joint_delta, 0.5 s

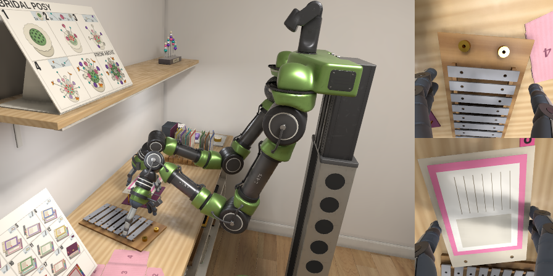R joints -23 26 87 -16 -78 -158, 632 -17 58, -3 -2 -100, -100 1 3, 126, tips 0 -73 146, 12 73 146, -12 73 146. L joints -8 12 107 -40 -104 -112, 545 224 53, 7 -2 -100, 28 96 0, 126, tips 0 79 144, 12 -78 145, -12 -78 145. Torso joints 564. Base. Camera 155 1094 760, 17 -92 -36, -98 -20 6

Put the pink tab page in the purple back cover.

R501496489499515503488t500507502i500494502m500494502 Lt500499499i500500500m500500500 B500500500
